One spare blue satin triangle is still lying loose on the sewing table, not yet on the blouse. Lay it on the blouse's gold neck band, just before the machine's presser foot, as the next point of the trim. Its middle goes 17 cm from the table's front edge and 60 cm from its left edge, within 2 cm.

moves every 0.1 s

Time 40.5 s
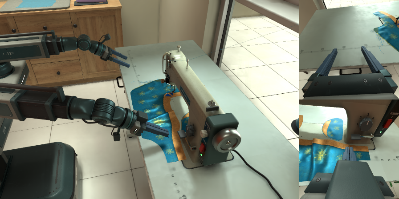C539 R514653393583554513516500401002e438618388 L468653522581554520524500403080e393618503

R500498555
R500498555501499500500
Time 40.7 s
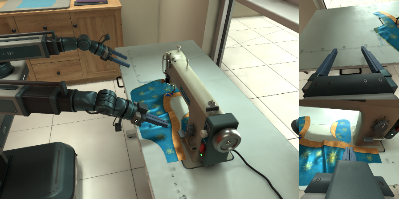C539 R514653404583554513516500401002e437618397 L468653522581554520524500403080e393618503

R500498556
R499498556500499500500
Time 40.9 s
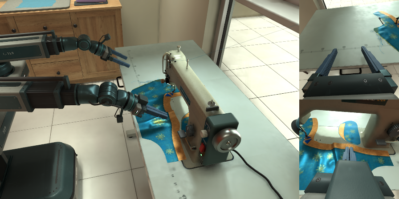C539 R514653415583554514516501401002e437618406 L468653522581554520524500403080e393618504

R498499556500498500500
R498501555500498501500
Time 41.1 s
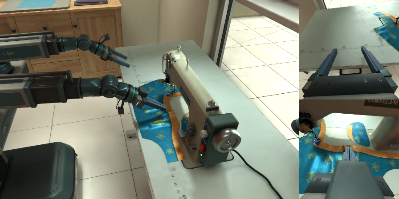C539 R514653427583554515517500401002e437618415 L468653522581555520524500403080e393618503

R500503550500499502500
R503504545500500503500
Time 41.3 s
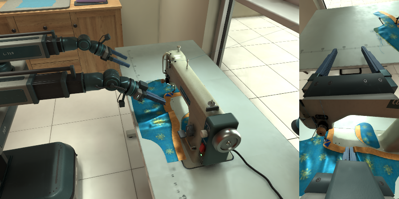C539 R514653438582555515518500402002e438618424 L468653522581554520524500403080e393618504

R505506538500499504500
R506508531499499505500
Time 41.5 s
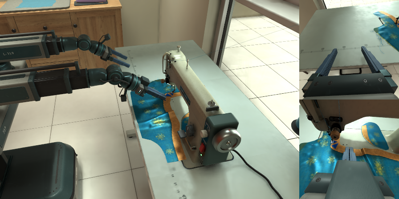C539 R515655446580558515518501402002e441618431 L468653522581555520524500403080e393618504

R506508524499499505500
R506506518499500504500
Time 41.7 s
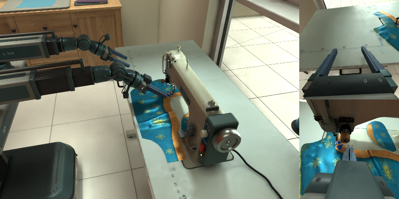C539 R516657452578561515518500402002e444618435 L468653522581555520524500403080e393618504

R503503509500500503500
hold
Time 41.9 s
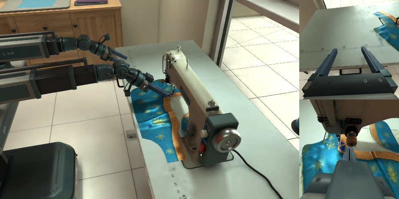C539 R517658454577563514518500402002e446618438 L468653522581555520524500403080e393618504

hold
R499498500
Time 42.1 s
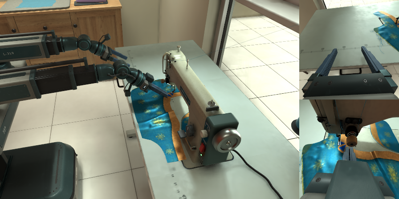C539 R517658454576563515518501402002e446618438 L468653522581554520524500403080e393618504

R499498500
R499500499499500501500
R499502497499500502500
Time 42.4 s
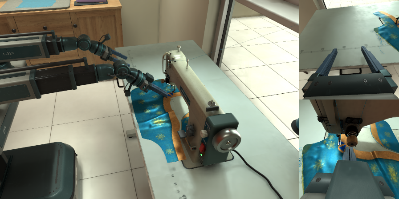C539 R517658454576563514518500402002e446618438 L468653522581554520524500403080e393618504

R500503497499500503500
R500503497499499503500
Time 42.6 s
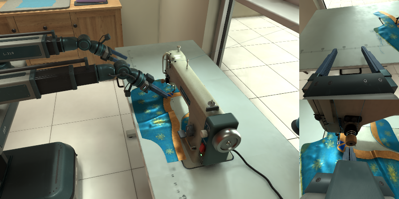C539 R517659453575565514518500402002e447618437 L468653522581554520524500403080e393618504

R500503497499499503500
R500503497500500503500
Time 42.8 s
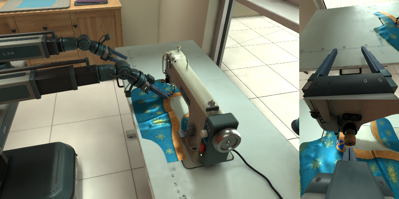C539 R518660453573566514519500402002e448618437 L468653522581554520524500403080e393618504

R500503499500500503500
R500504500499500503500
